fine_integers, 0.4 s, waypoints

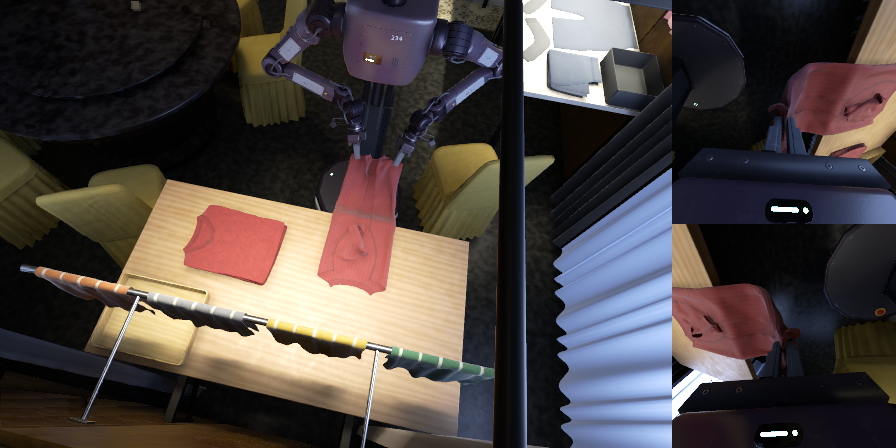R 240 -29 915, 38 24 -89, -92 1 -39, 7. L 238 138 916, 38 -25 -89, 92 -1 39, 7. Base. Camera 1260 28 2265, -45 -5 -89, -20 98 4
23984,-2918,91453,-19407,18565,-1524,722,23820,13831,91550,19494,18429,1505,711,0,0,0

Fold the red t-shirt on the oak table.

27159,-2924,94604,-19256,18293,-2061,670,26931,13806,94680,19323,18178,1868,693,0,2,1
